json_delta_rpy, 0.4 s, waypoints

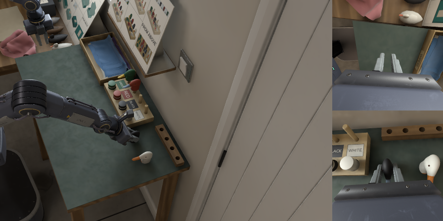R 609 -381 29, 64 -3 -77, -5 -100 0, 28. L 458 180 131, 9 -1 -100, 99 -9 9, 18. Base. Camera 93 -1202 1362, 40 50 -76, 85 -52 11

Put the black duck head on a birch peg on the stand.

{"right": {"position": {"x": 0.8, "y": -0.4, "z": 5.9}, "grip": 0.20}, "left": {"position": {"x": 0.0, "y": 0.1, "z": 0.0}}, "base": {"forward": 0.0, "left": 0.1, "turn_left": 0.0}}
